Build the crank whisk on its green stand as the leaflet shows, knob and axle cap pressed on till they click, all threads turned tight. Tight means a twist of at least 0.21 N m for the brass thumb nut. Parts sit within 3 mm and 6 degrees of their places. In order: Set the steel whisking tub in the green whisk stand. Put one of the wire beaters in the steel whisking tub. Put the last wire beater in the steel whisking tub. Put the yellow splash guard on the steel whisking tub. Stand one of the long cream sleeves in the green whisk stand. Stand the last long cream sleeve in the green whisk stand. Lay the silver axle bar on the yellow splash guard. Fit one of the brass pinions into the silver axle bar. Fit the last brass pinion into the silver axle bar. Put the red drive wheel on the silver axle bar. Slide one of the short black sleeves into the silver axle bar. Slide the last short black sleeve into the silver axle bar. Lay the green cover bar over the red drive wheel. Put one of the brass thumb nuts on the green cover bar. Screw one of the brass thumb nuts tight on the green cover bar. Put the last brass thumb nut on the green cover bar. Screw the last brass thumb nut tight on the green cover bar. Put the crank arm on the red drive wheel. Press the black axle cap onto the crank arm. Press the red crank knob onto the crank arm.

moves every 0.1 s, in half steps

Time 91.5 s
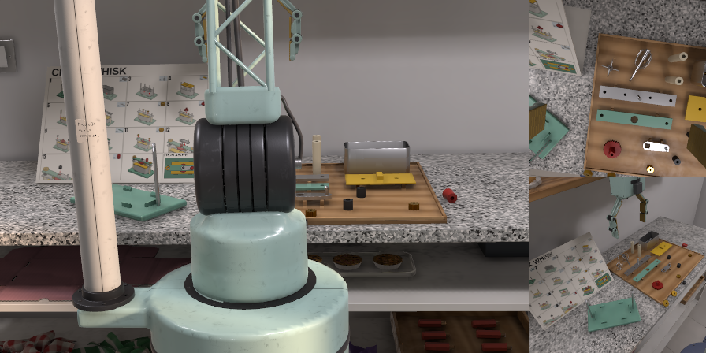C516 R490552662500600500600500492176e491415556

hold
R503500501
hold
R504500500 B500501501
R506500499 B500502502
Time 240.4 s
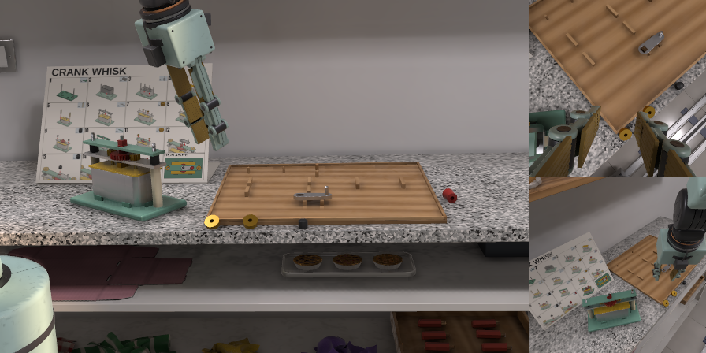C516 R471579602524594525562505421050e393410531

R517518489502484495500
R516518487503484496500
R512520489503484496500
R513520491503484496500
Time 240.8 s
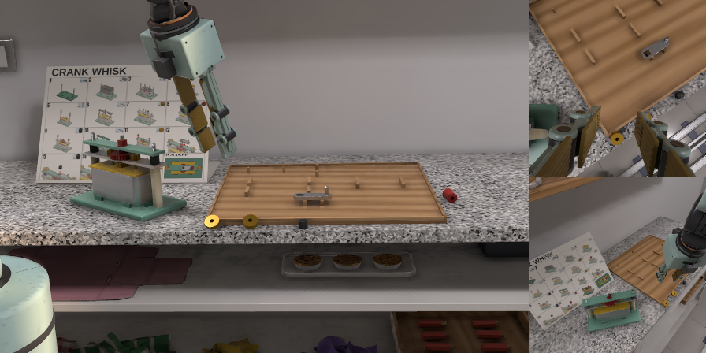C516 R474583600522593530572505431050e397411533

R511518492503486496500
R513518491503486496500
R510520490503486496500
R511522492503486496500
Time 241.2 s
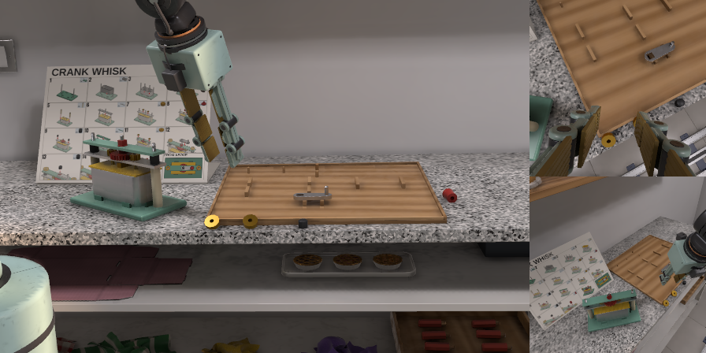C516 R477587598521592534579505439050e403412534

R511522492503484496500
R513524491503484496500
R513528491505482497500
R513532491505478497500
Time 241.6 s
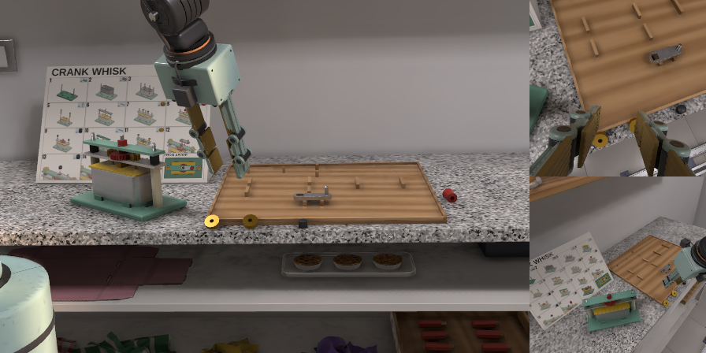C516 R480592596518590539586504450050e412414535

R517534489504476495500
R518540488506474494500
R521548484506470494500
R524554482509466495500
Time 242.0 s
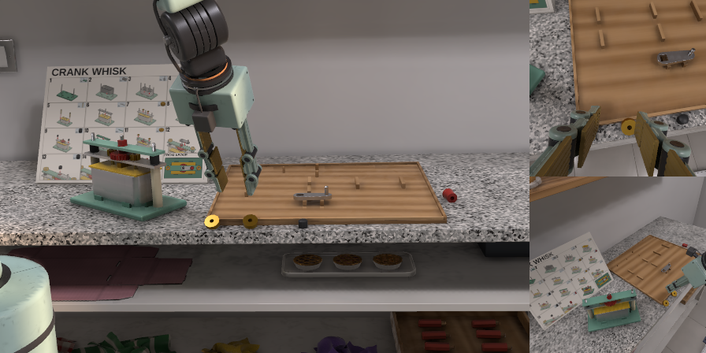C516 R484601593513588547595503468050e428419537

R523554483509466495500
R521548484507470496500
R517540489504474495500
R513526491503484496500
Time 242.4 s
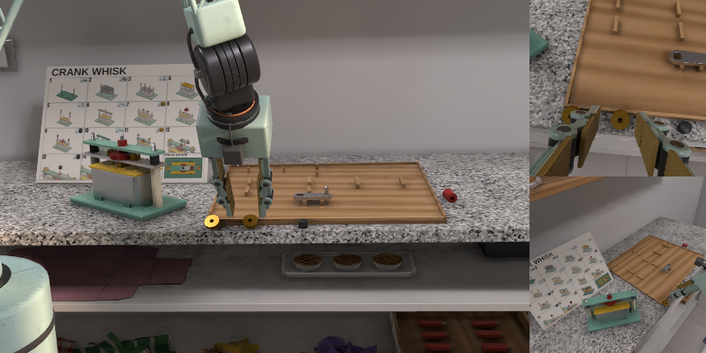C516 R488612590503584553600501492050e449428536

R504510495
hold
hold
R499502503
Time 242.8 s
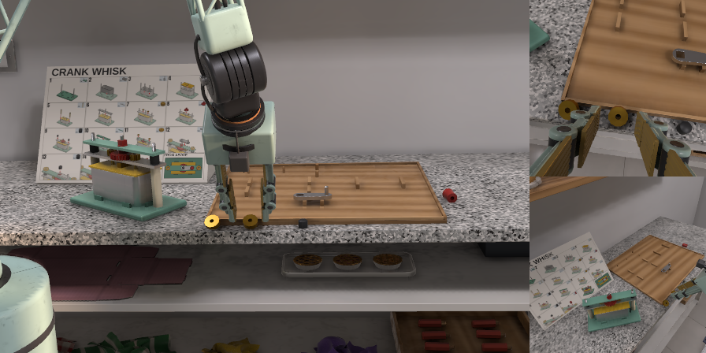C516 R489613590502584554600501494050e452429535

R501510506
R502518512501498502500
R503522514
R501518511500500500500
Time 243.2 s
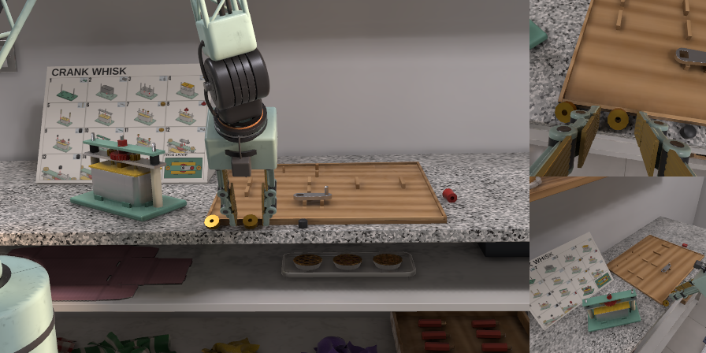C516 R489616592501584554600502495050e456432537

R501510506
hold
R500500500
hold
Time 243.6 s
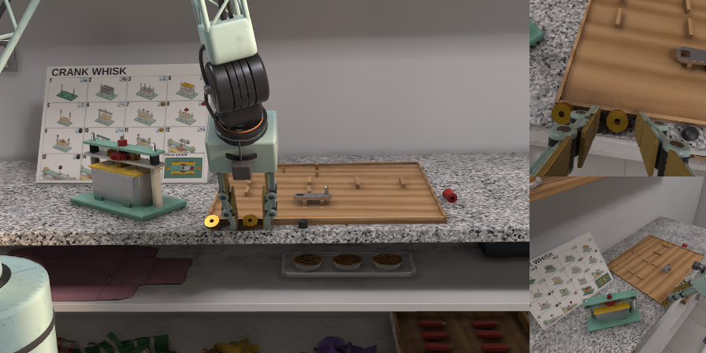C516 R489617593502584554600501495050e457433538

R500500500500500500460
R500500500500500500460
R500500500500500500460
R500500500500500500463
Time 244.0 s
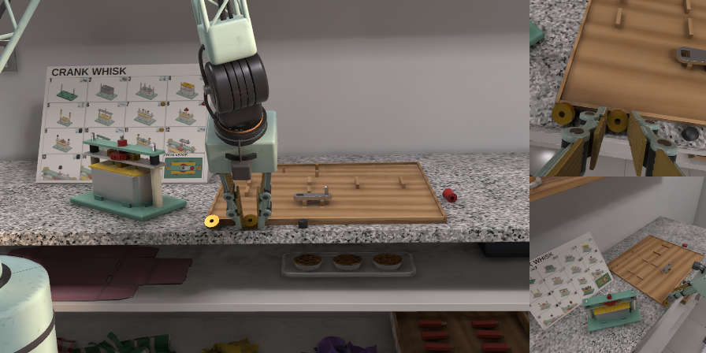C516 R489617593502584554600501495027e457433538

hold
hold
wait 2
R493482504498498501500
R485460510496494500500
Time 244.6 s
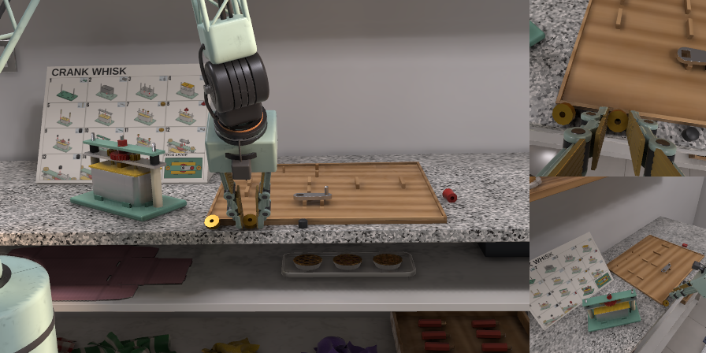C516 R489616593501584554600501495027e455432538

R466442525492486498500
R449436537489478497500
R437430544487474498500
R434426545487472498500
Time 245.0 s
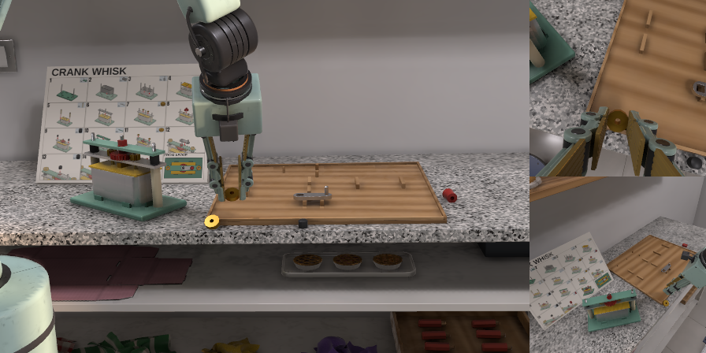C516 R481605598498588547600499507027e434422541

R434426545488472500500
R434424545488472500500
R434424545488470500500
R432426546488470500500
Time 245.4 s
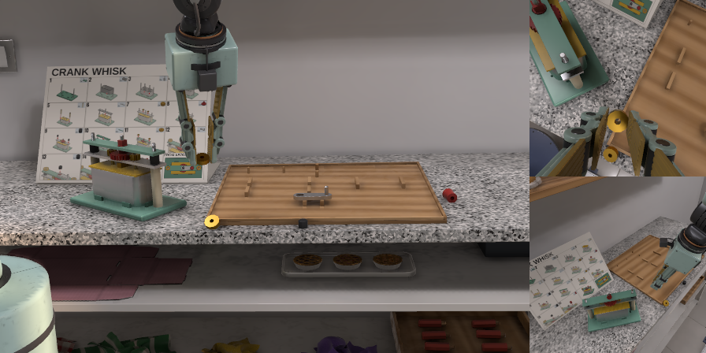C516 R465586609492593535596497529027e411414540

R431432549488470500500
R426438552488470500500
R422450554488470500500
R422462554488472500500
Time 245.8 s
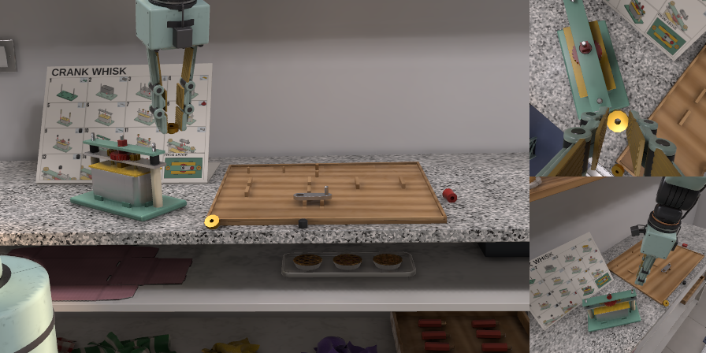C516 R449573620490597522587498549027e397411539

R422476554490472499500
R424486553492472498500
R422496554492474498500
R422508554494476497500
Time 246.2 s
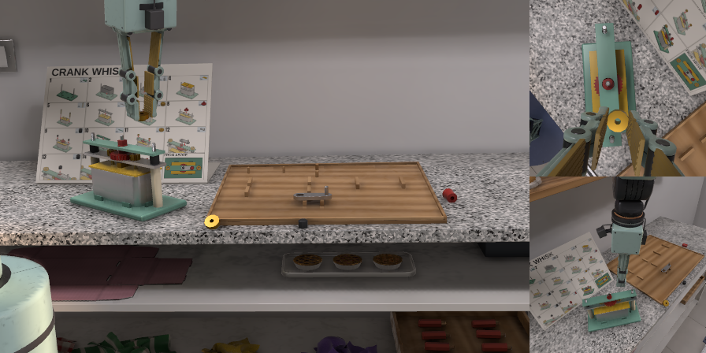C516 R433569632492599512576499565027e391412544

R421514555494474497500
R421518555494474497500
R419520556494476497500
R421522555494476497500
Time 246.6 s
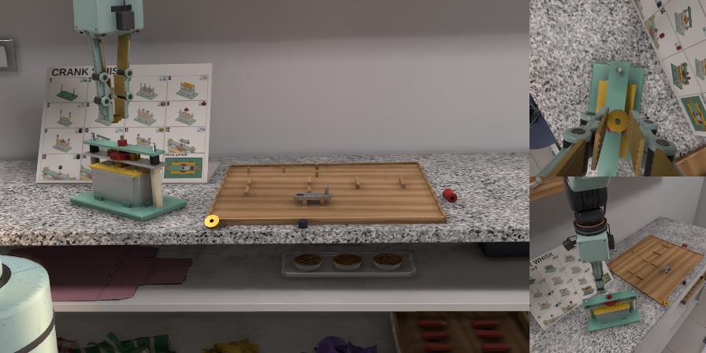C516 R416573643496600503562500578027e388414555

R426522552494476497500
R443520538496482497500
R463518525498488501500
R482510512
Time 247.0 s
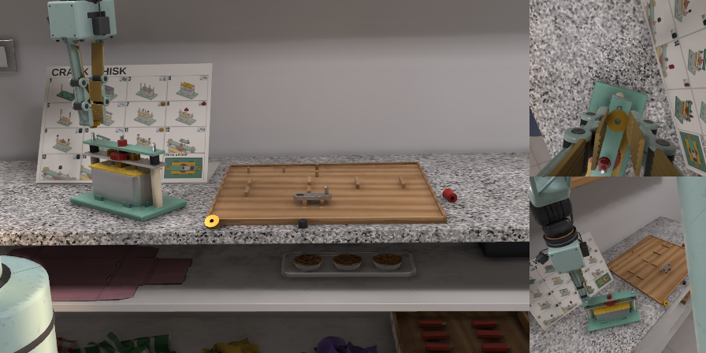C516 R403577652501600498551501586027e384416565

hold
R501500497501500502500
hold
hold
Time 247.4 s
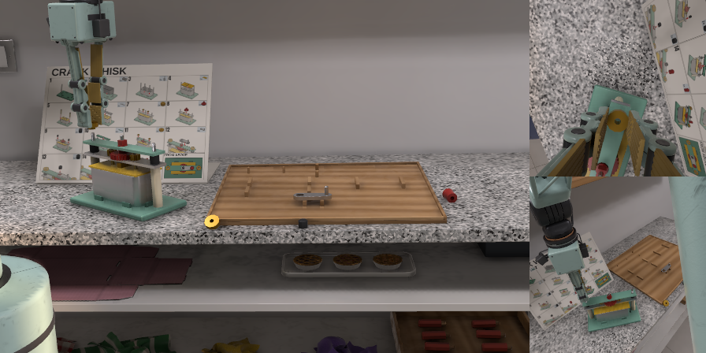C516 R403577652499600499550501586027e385416565

R500506500499502498500
R498514501498504496500
R499516503
R500512500
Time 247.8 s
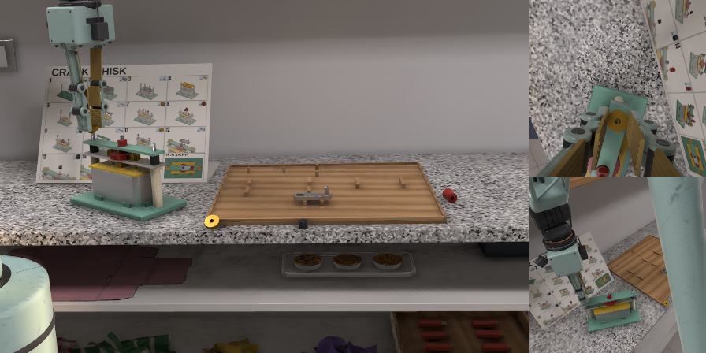C516 R403580653501600498552502585027e384417568

R500506500
R500504500
hold
hold
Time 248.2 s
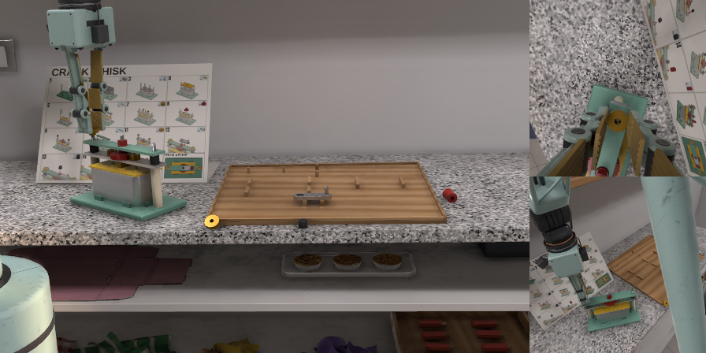C516 R403581652501600498552501585027e385417568

R500504500
R500510500
R500512500
R500510500
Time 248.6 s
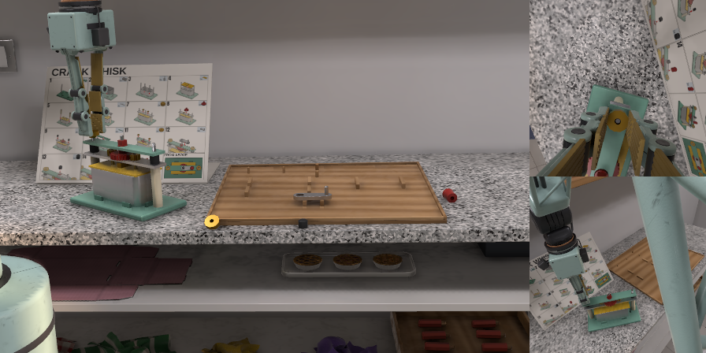C516 R403582653500600498552502585027e385418569

hold
hold
R499504498502534499500
R497504499501568497500
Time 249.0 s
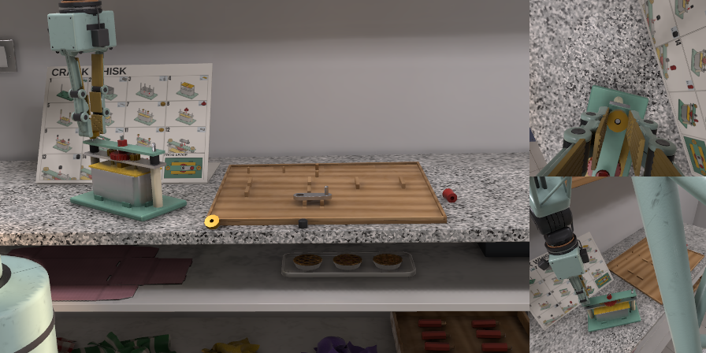C516 R403583652501600498560501580027e385418569

R498504501499580498500
R500504500500580500500
R500504500502580499500
R499504498502580499500
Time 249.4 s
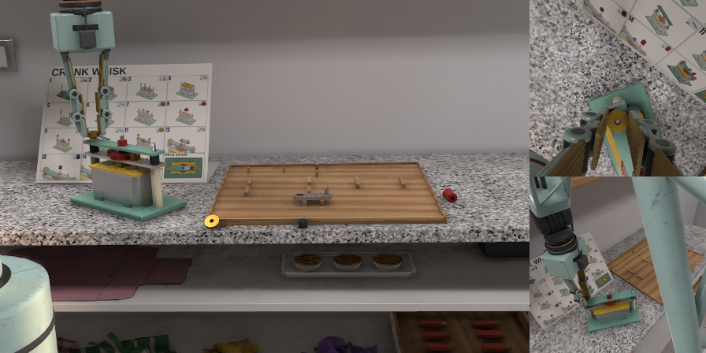C516 R403583653501600498592500539027e385418569

R498504501501580497500
R498504501501580497500
R498504501501582497500
R500504500502582499500
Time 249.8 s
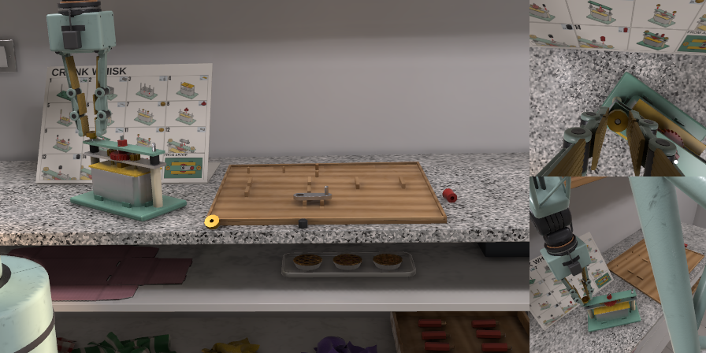C516 R403583653501600498598498480027e385418570

R500504500502580499500
R500504500502580499500
R498504501501580497500
R498504501501580497500
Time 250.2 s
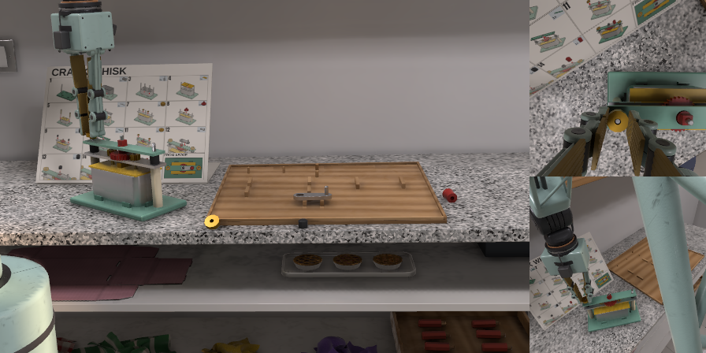C516 R403583653501600498564498423027e385418569

R500504500502580499500
R500504500500582500500
R500504500500582500500
R498502501501580497500
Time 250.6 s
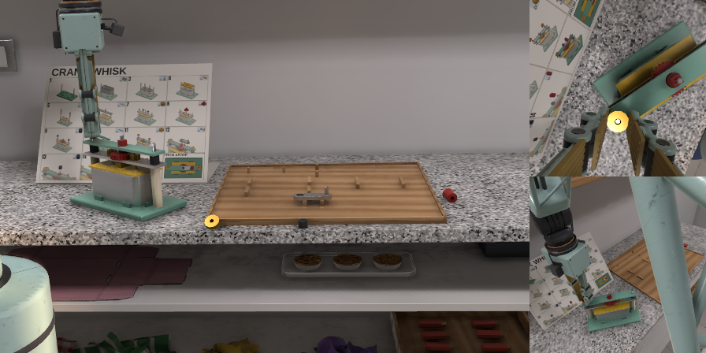C516 R403583653500600498508498400027e385418570

R500502500501580497500
R500502500501580497500
R500502500502580499500
R499502498502580499500
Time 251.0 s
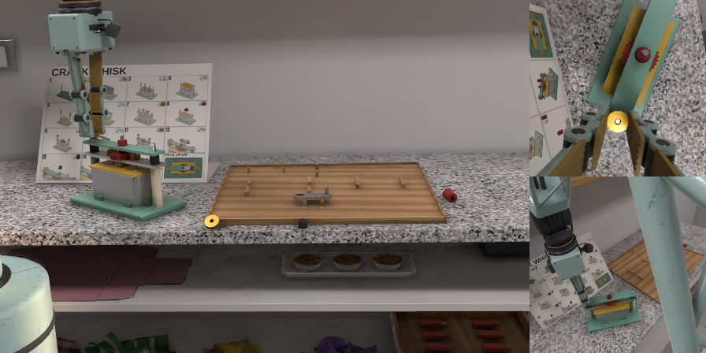C516 R403583653501600498450498413027e385418570

R499502498502580499500
R500502500501580497500
R500502500501582497500
R499502498501580497500
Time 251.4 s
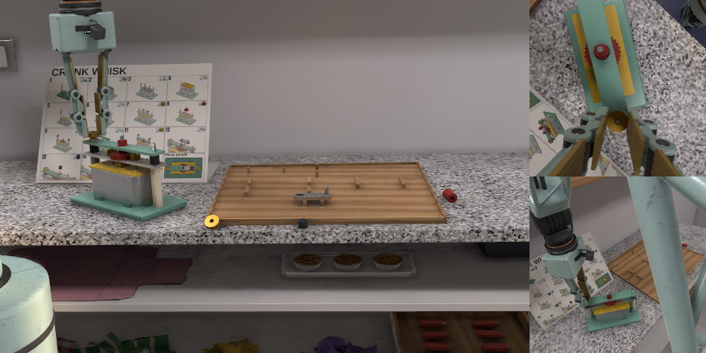C516 R403583653501600498410500457027e385418570

R499502498501580497500
R499502498501562497500
R499502498501530497500
hold
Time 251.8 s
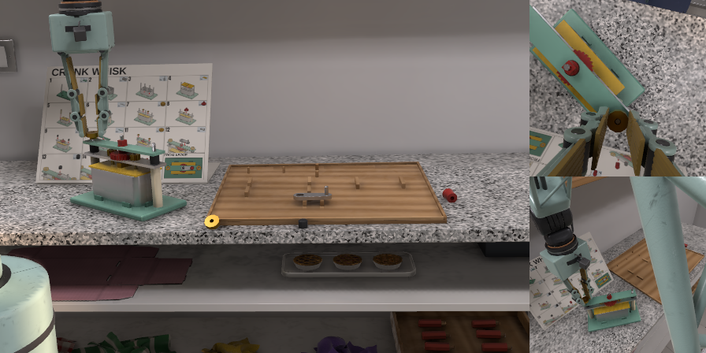C516 R403583653501600498400501499027e385418570

hold
R500502500500500500510
hold
hold
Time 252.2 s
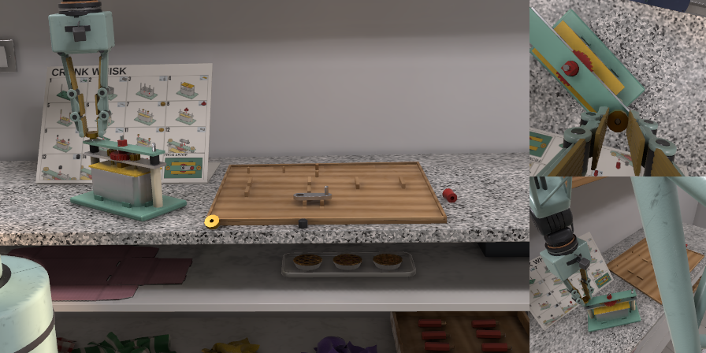C516 R403583653501600498400501499027e385418569

hold
hold
hold
R500500500500498500500
R500504500503484501500
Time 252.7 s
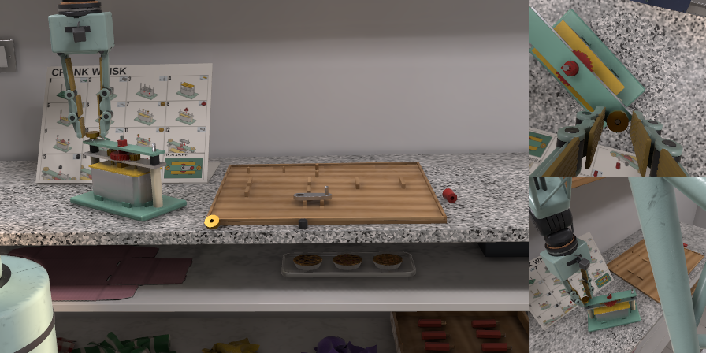C516 R403583653501600498400501499037e385418570

R500508500504466503500
R499506498503444501500
R500502500500428500500
R500500500500422500500
